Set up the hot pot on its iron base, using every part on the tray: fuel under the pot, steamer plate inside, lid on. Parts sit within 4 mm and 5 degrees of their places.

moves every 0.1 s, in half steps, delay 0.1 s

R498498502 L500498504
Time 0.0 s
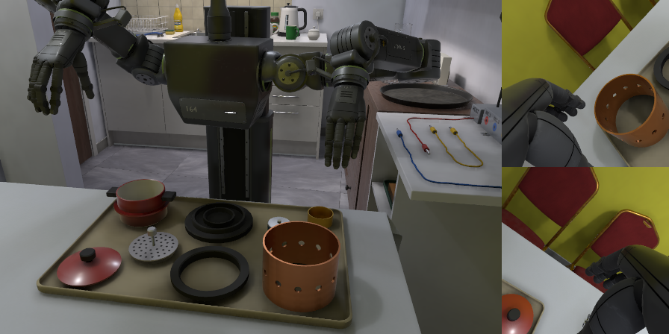C524 R425541418500600500472500404081t513490603i518589604m503590605r489590602l476588586e387498503 L540564416500600500528500596081t513510603i518411604m503410605r489410602l476412586e601536489

B498504506
B494512521
R504498504 B488522537
B485527544
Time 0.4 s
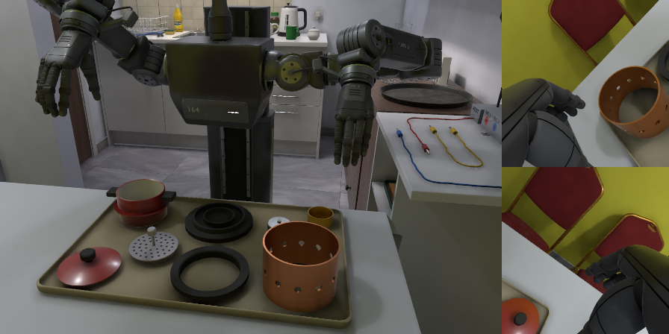C524 R431541416501600500475500403081t513490603i518589604m503590605r489590602l476588586e391498501 L547563419501600500524500597081t513510603i518411604m503410605r489410602l476412586e604537492

B487524539
B492514524
hold
hold
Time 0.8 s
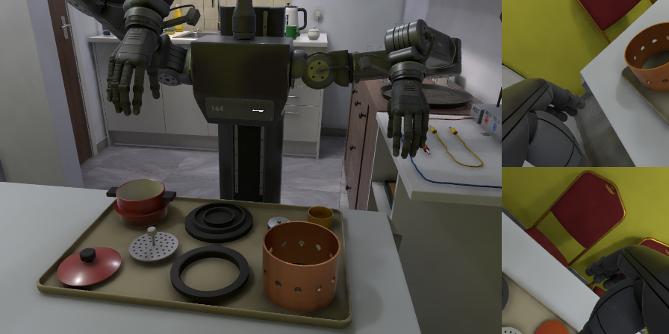C524 R457540415499600500485500401081t513490603i518589604m503590605r489590602l476588586e407498494 L571564429499600500515500599081t513510603i518411604m503410605r489410602l476412586e620537508

hold
hold
hold
hold
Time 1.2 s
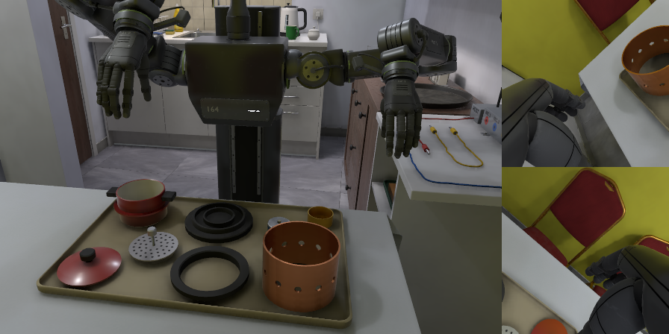C524 R454541414500600500485500401081t513490603i518589604m503590605r489590602l476588586e406498494 L568564428500600500515500599081t513510603i518411604m503410605r489410602l476412586e619537508

hold
hold
hold
hold
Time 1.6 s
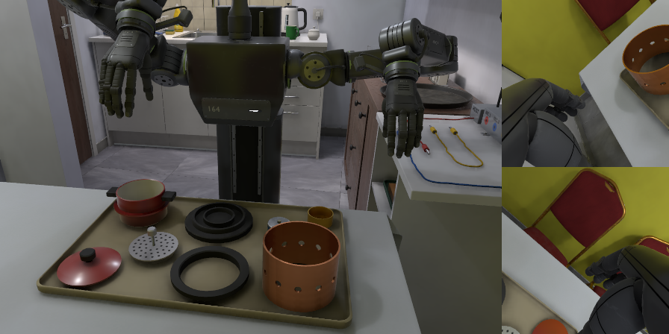C524 R454541414500600500485500401081t513490603i518589604m503590605r489590602l476588586e406498494 L569564428500600500515500599081t513510603i518411604m503410605r489410602l476412586e620536508

hold
L497502504500502500500
L491518507502510498500e502506500
L482544511505522497500e502516498
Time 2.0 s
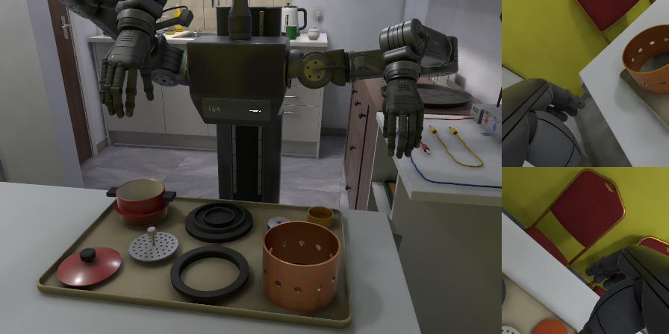C524 R454541414500600500485500401081t513490603i518589604m503590605r489590602l476588586e406498494 L568565428500600501517499599081t513510603i518411604m503410605r489410602l476412586e620537508

L471576518505538495500e502524498
L455602528507554495500
L438620539505568497500e503548490
L422624549504574501500
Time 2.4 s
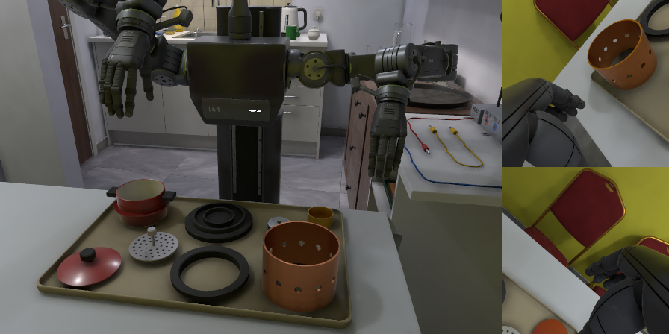C524 R455541414500600500485500401081t513490603i518589604m503590605r489590602l476588586e406498494 L563578431503600504540495592081t513510603i518411604m503410605r489410602l476412586e620540508

L413618558499576504500
L412604560497572508500e497552481
L421582557497562508500e497540481
L438558547497546508500
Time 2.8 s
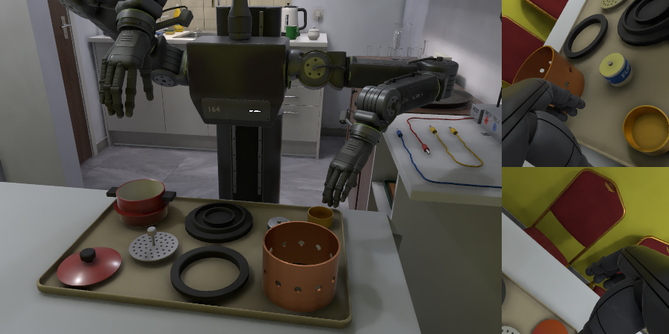C524 R454541414500600500485500401081t513490603i518589604m503590605r489590602l476588586e406498494 L547600441502600502578497562081t513510603i518411604m503410605r489410602l476412586e620551505

L459532532497528506500
hold
hold
L498500502500502500500
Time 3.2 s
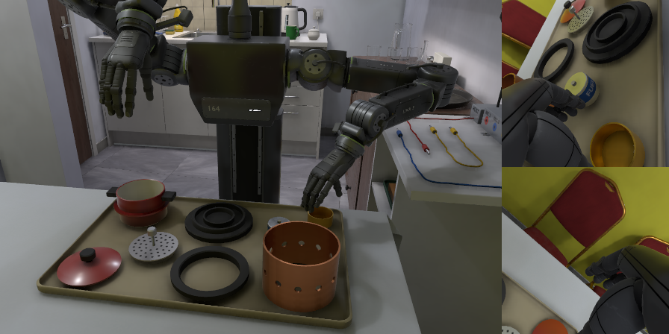C524 R454541414500600500485500401081t513490603i518589604m503590605r489590602l476588586e406498494 L542604445500600500585500552081t513510603i518411604m503410605r489410602l476412586e619553504

hold
hold
L499520504t500497501i500504501m500504500r500504500l500503502
L499542506t500496501i500505501m500505500r500505500
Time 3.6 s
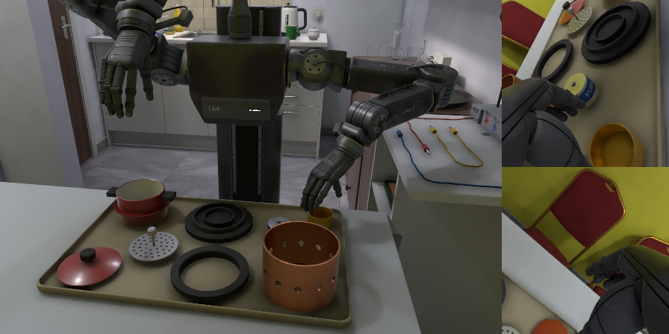C524 R454541414500600500485500401081t513490603i518589604m503590605r489590602l476588586e406498494 L542605445500600500586500551081t513510603i518411604m503410605r489410602l476412586e619554503

L499552506t500495501i500505501m500505500r500505500l500503502
L499546504t500495500i500506500m500505500r500505500l500504502
L498528502t500494500m500505500r500505500l500504502
Lt500494501i500502500m500502500
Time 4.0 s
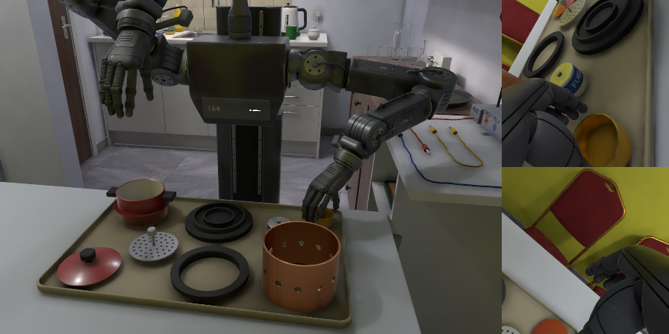C524 R454541414500600500485500401081t513490603i518589604m503590605r489590602l476588586e406498494 L542614446500600500586500552072t513503604i518420605m503418605r490418602l476417589e619556503

Lt500480501i500509501m500506500
Lt500499500i500501500m500501500
Lt500503499i500499500m500501500
Lt500510499
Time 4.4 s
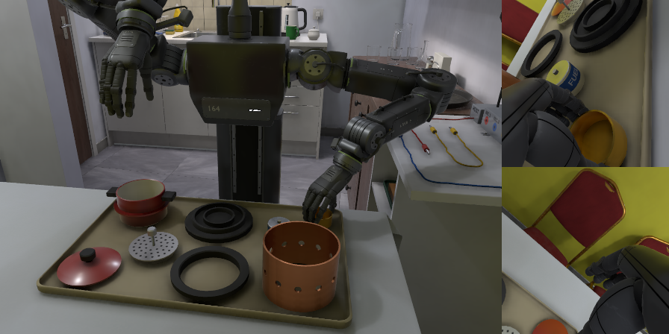C524 R454541414500600500485500401081t513490603i518589604m503590605r489590602l476588586e406498494 L542614446500600500586500552059t513494605i518424606m503421605r490419602l476419589e619557503

Lt500505499
L499498504
hold
L497498504
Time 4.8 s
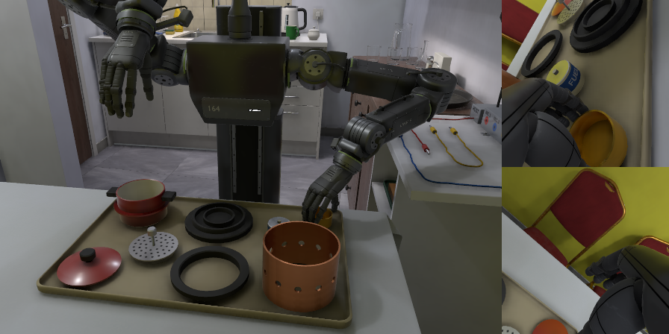C524 R454541414500600500485500401081t513490603i518589604m503590605r489590602l476588586e406498494 L542614446500600500586500552068t513501604i518420606m503421605r490419602l476419589e619557503

hold
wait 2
L500498502t500495500i500501499m500503500r500503500l500501501
Lt500493500i500503499m500505500r500505500l500503501
Li500504500m500505500r500505500l500504502
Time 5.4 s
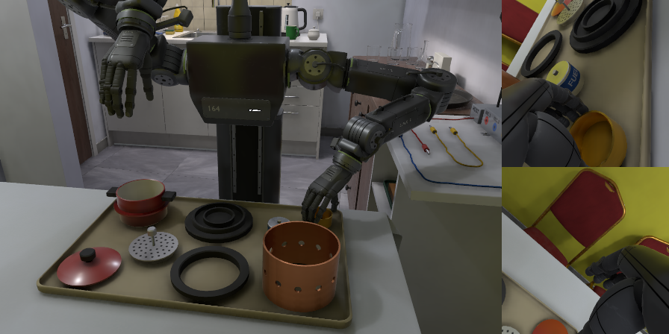C524 R454541414500600500485500401081t513490603i518589604m503590605r489590602l476588586e406498494 L542614446500600500586500552065t513499604i518421605m503422605r490421602l476420590e619557503

Lt500494500i500506500m500505500r500505500l500506502
Lt500494500i500506500m500505500r500505500l500505501
Lt500494500i500505500m499500500r500505500l500505500
Lt500497500i500501500m500501500r500505500l500504500
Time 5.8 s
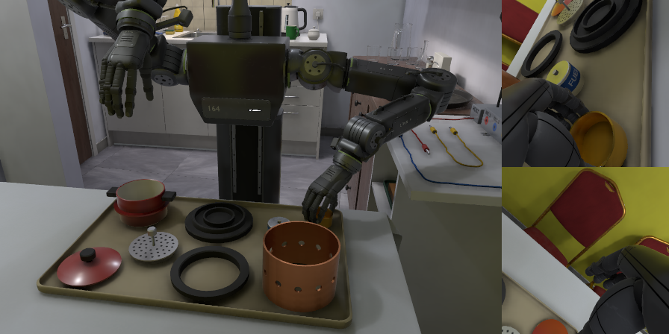C524 R454541414500600500485500401081t513490603i518589604m503590605r489590602l476588586e406498494 L542614446500600500586500552055t513493604i518426605m503427605r490427602l477426592e619557503

Lt500491500i500504500m500501500
Lt501486499i500507500m500504499
Lt501484499i500509500
L498496502t501484498i500510500m500506499r500501500
